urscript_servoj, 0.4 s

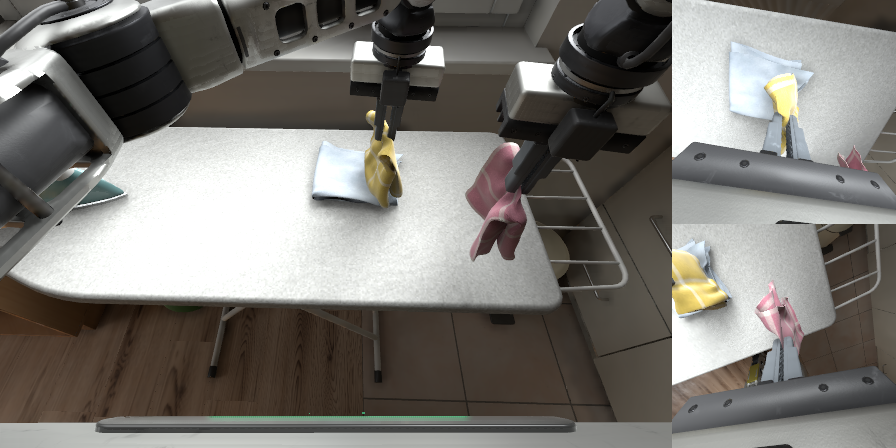R joints 83 58 -75 126 -87 100 -100, 347 -208 1057, 0 0 -100, -20 -98 0, 3. L joints 82 -7 -80 56 78 -94 54, 494 -76 1000, 0 0 -100, -13 -99 0, 8. Torso joints 476. Base. Head 0 57. Camera 110 0 1335, 54 0 -84, 0 -100 0
servoj([1.4569, 1.0087, -1.3005, 2.2051, -1.5133, 1.7506, -1.7454]) # right
rq_move(249) # right
servoj([1.4300, -0.1175, -1.4020, 0.9781, 1.3530, -1.6447, 0.9498]) # left
rq_move(236) # left
set_torso([0.476])
set_base([0.000, 0.000, 0.0000])
set_head([-0.0006, 0.9993])

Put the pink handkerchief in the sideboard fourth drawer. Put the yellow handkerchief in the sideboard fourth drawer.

rq_move(246) # right
servoj([1.3782, -0.0637, -1.4194, 1.0239, 1.3237, -1.6071, 0.9426]) # left
rq_move(244) # left
set_base([0.000, 0.000, -0.0003])
set_head([-0.0006, 0.9983])
